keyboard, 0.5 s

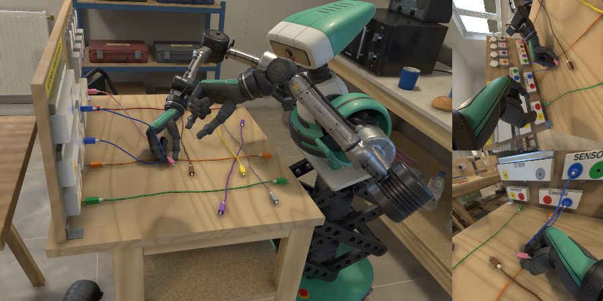R -105 553 907, 33 74 -58, -87 1 -49, 8, tips 15 31 125, 16 64 125, 7 43 74, -10 40 66, -21 39 59. L -31 390 766, -58 71 -40, 57 0 -82, 18, tips 16 -24 125, 15 -70 125, 6 -43 74, -10 -40 66, -21 -39 60. Base. Camera 569, 4 50 87, 100 -9 0

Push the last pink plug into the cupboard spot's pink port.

R> a1 f1 x8 thumb 0 4 -1 index 0 -4 -1
